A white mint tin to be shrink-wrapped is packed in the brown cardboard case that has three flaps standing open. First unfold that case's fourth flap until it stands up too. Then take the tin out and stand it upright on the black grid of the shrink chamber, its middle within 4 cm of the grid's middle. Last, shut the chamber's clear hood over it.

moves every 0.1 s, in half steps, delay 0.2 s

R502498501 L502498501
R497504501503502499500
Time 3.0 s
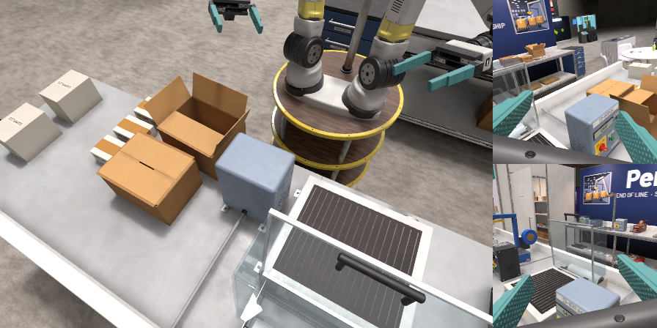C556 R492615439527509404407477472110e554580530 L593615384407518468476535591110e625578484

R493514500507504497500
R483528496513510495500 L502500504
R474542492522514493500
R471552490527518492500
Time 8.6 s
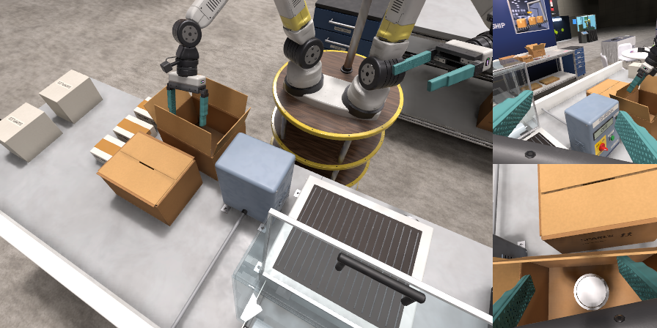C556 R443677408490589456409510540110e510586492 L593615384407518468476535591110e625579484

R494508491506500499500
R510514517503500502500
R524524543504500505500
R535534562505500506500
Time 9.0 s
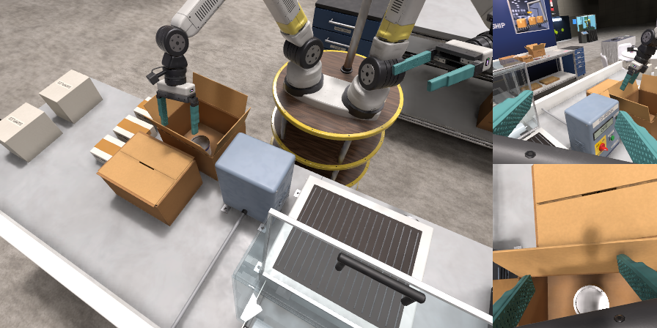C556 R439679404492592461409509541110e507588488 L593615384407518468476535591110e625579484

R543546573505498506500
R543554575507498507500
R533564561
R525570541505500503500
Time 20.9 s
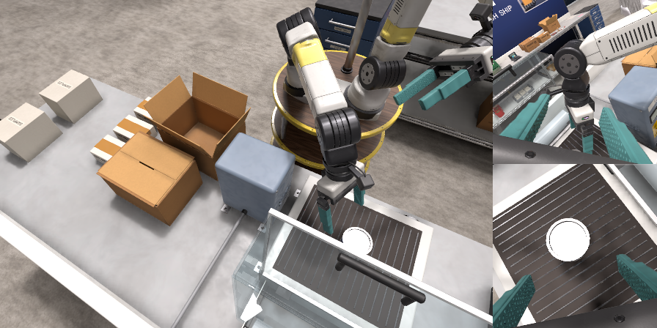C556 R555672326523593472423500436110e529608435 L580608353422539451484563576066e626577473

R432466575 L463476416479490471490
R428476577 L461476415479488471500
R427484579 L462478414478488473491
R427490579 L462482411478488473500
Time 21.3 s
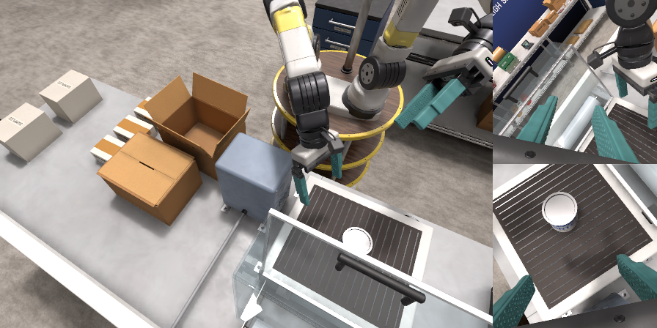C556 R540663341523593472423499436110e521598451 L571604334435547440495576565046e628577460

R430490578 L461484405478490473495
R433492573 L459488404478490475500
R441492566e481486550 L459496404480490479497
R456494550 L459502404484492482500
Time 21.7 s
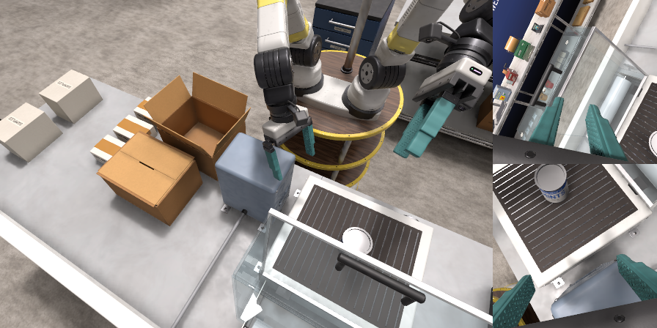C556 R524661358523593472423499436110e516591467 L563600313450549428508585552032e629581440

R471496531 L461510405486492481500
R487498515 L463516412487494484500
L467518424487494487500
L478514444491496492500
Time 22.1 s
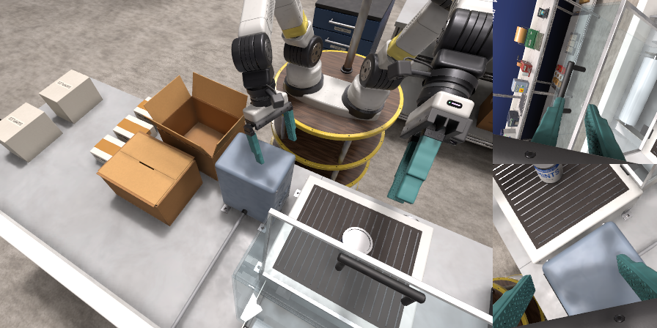C556 R516660366523593472423500436110e515589473 L554602292461547421518588544029e621588420

L485508465495498494500e476526457
L496502485
R501498503 L499500497
hold
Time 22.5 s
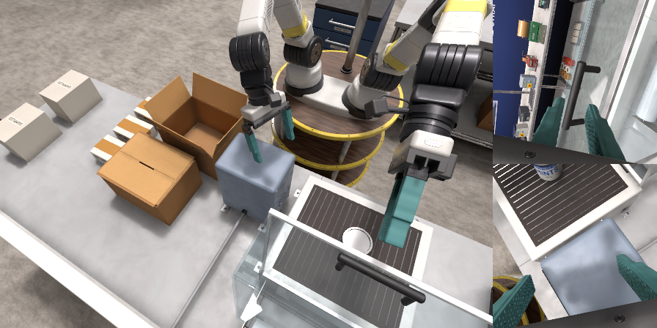C556 R515660367523593472423500436110e515589473 L549604280465546418523589540029e615594411

R501498503
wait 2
L501498506
R502500501 L503496507
hold
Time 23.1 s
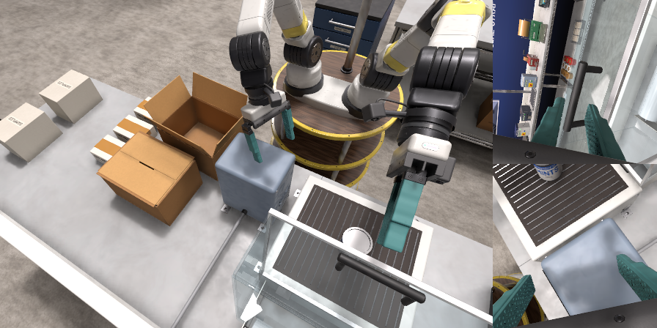C556 R515660367523593472423500436110e515589473 L549604280466545418522589540029e615593411

hold
R501498503
hold
L498502499
L495506489
L490512479
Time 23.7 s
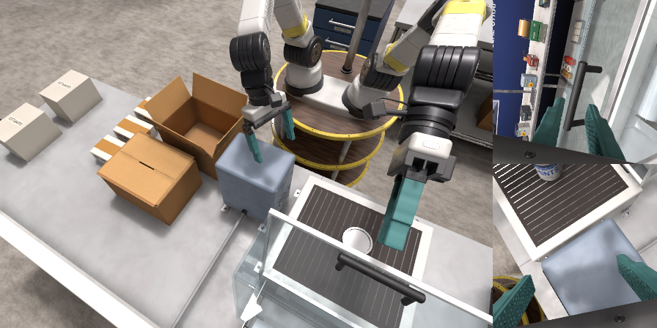C556 R516660367523593472423500436110e515589473 L549604281465545418522589540029e615593411

L488516472
L485516468
L486518467
L489516470
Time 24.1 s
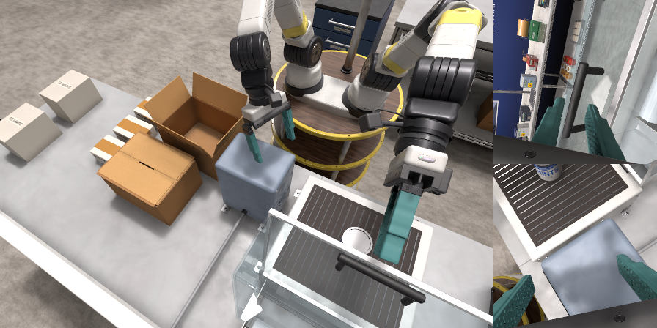C556 R515660367523593472423500436110e515589473 L547607275465546418522589540029e612598405

L490512479
L493506488
hold
hold
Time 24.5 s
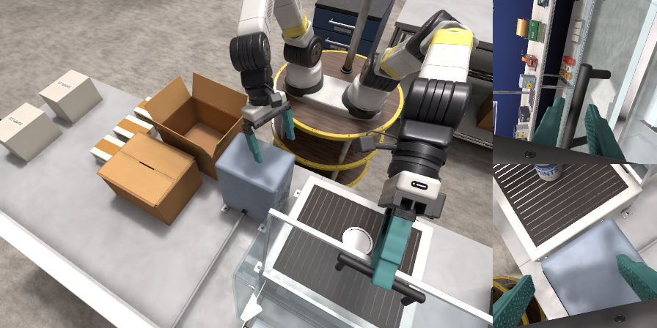C556 R515660367523593472423500436110e515589473 L544611269465546418522589540029e608603400

L502498504499498502493
hold
L501498503500500500500
hold
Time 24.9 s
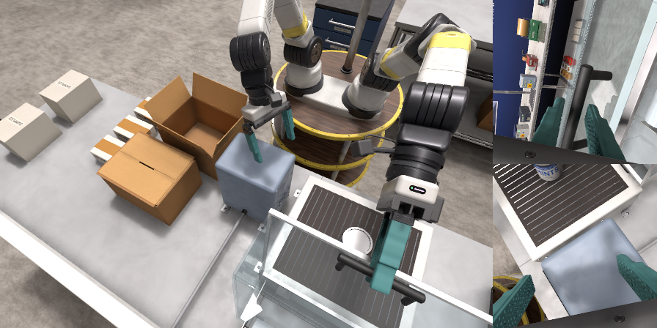C556 R515660367523593472423500436110e515589473 L544611268466545418522589540029e608603400

L501500503500500500493
hold
L502498504498500499493
hold
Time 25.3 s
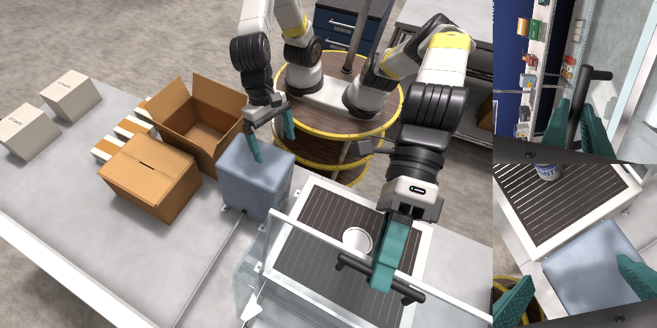C556 R515660367523593472423500436110e515589473 L544611268466545418522589540017e608603400

L501498506500500500495
hold
L501498506500500500495
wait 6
L509498518503500499500
L520500535504502498500
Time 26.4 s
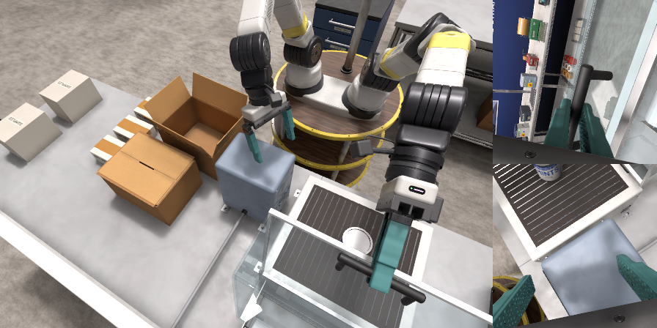C556 R515660367523593472423500436110e515589473 L544611268466545418522589540014e608603400

L533504561508502496500
L544508581512502493500
L551516593514502493500
L553522597516502491500
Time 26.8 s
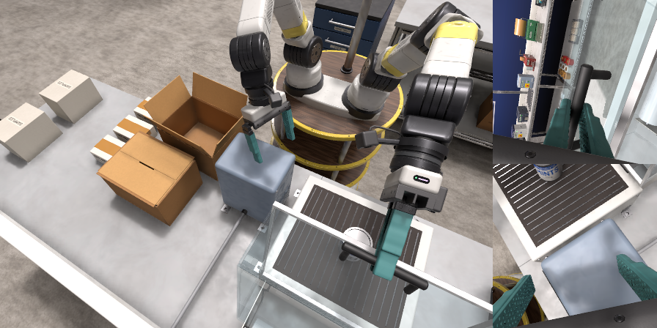C556 R516660367523593473423500436110e515589473 L549611276466548419524587542014e616595409

L554530598516500491500
L553536597518502491500e537468566
L552544594518502491500e533474566
L551550593517502492500
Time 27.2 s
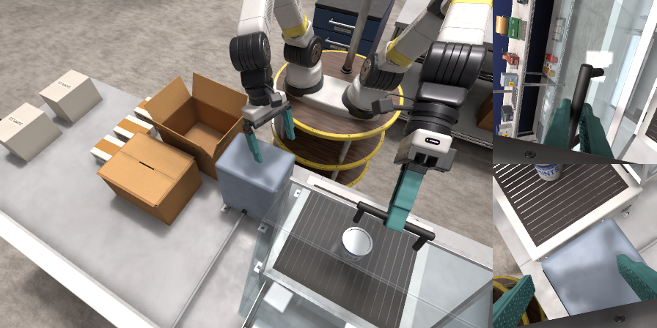C556 R516660367523593473423500436110e515589473 L560616296467557425528582550014e625585427

L550558590516500491500
L548564586518500491500
L546570582518502491500
L544574578517502492500
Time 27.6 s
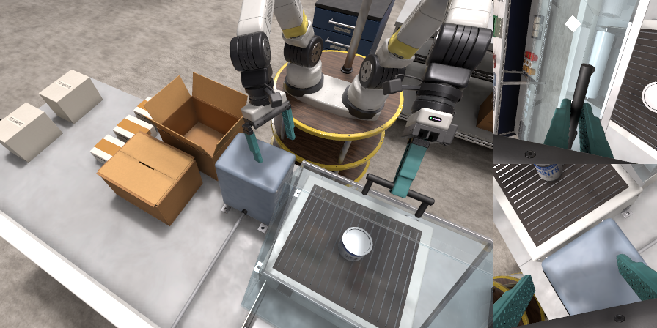C556 R516660367523593472423500436110e515589472 L570625315470566432532575558014e628580443

L542580577518502491500
L540584573518502491500
L536586568517502492500
L534588564517502492500
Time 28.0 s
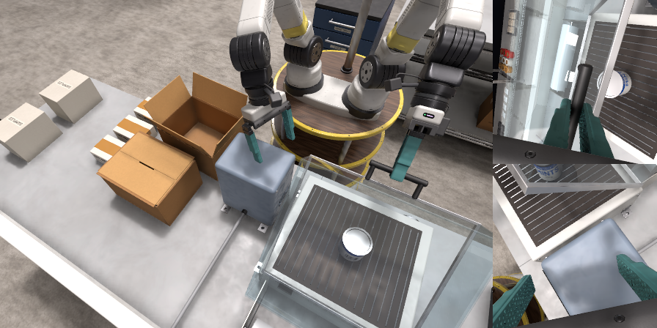C556 R515660367523593473423500436110e515589472 L579641332472576441537565566014e628578455

L532592560517502492500
L530592555516502494500
L527594550517502492500
L524596546516500491500
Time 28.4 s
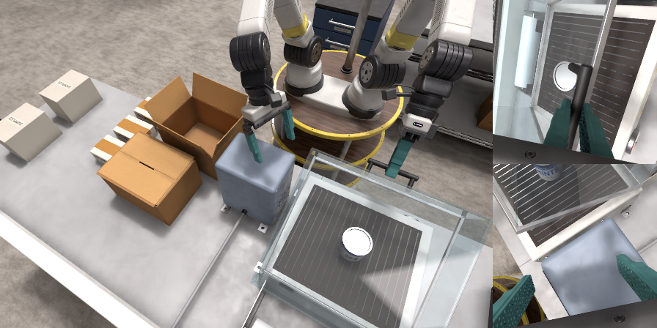C556 R515660367523593472423500436110e515589472 L586660344475583450540556573014e628577459

L521598541514500493500
L518594534513502495500
L514582526515502496500
L510570521512502496500
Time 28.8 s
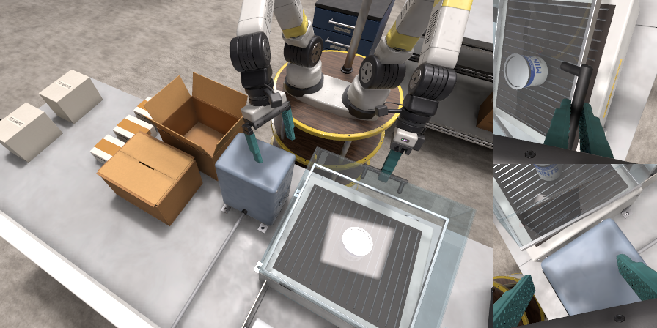C556 R515660367523593472423500436110e515589472 L591681353480589459543545578014e629578453

L509560516508500496500
L505552513507500497500
L505540511507500497500
L504530508507500497500
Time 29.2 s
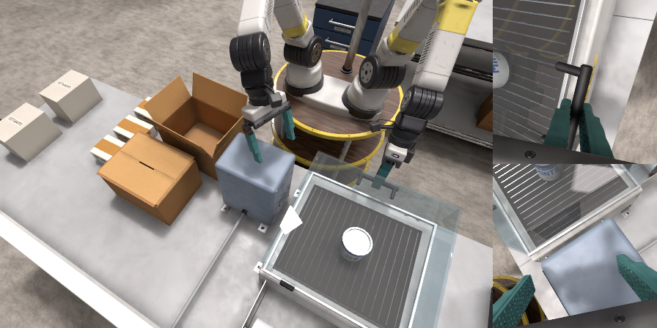C556 R515660367523593472423500436110e515589473 L593697357482593467545538581014e630580444

L503514507
hold
hold
L503510507503500499514
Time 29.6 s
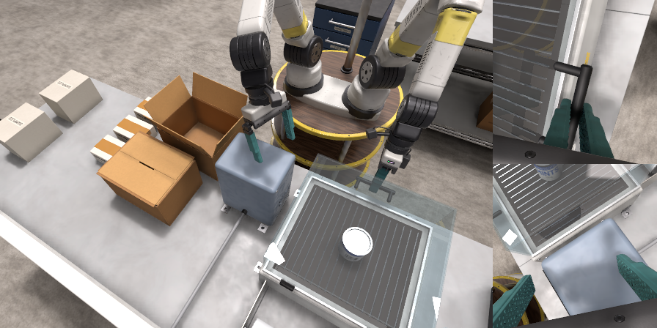C556 R515660367523593472423500436110e515589473 L593701357483594469546535582014e631581441

hold
hold
hold
hold
hold
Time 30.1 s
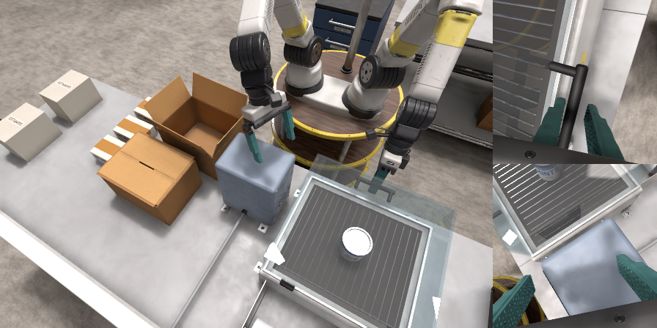C556 R516660367523593472423500436110e515589472 L594703358483594470546534582028e631581440

L502488504
L504476508
L509454516500500500503
L513430523
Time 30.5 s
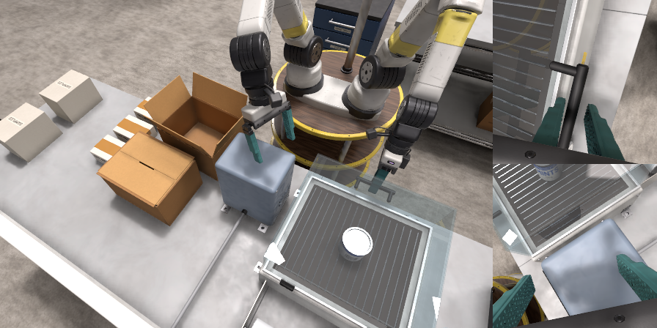C556 R516660367523593472423500436110e515589472 L594701359483594470546534582028e631580443

L516414530500500500515
L517406531
L517402531500500500531e484494581
L519400532
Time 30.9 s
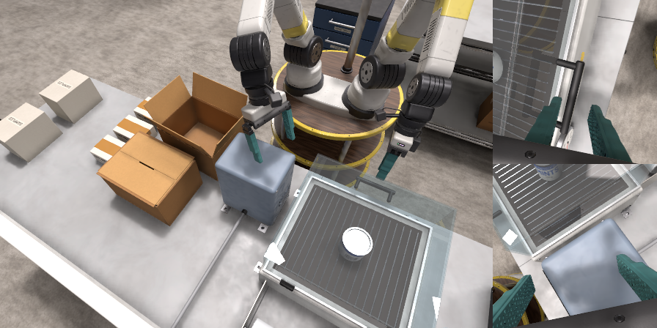C556 R515660367523593472423500436110e515589472 L597683364483594470546535582043e629577460

L519404532500500500536
L517412531
L515428525503500499521
L510450517
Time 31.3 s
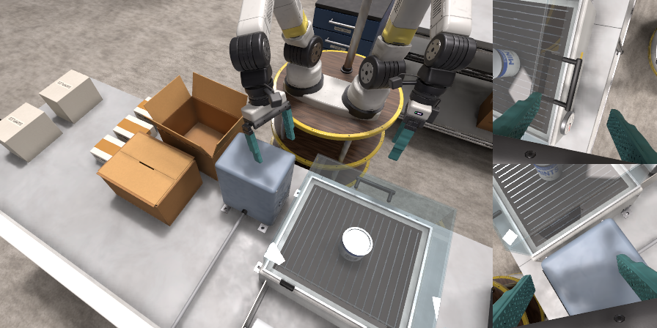C556 R515660367523593472423500436110e515589472 L601662371483594469545535582099e626578477

L506472509
hold
hold
hold
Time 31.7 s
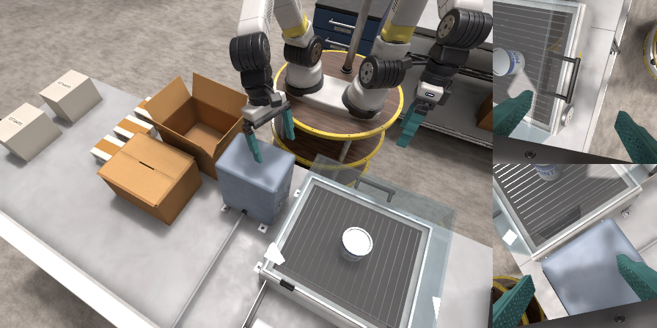C556 R515660367523593472423500436110e515589472 L602655373483594470546534582110e625578480

hold
L501498503
hold
hold
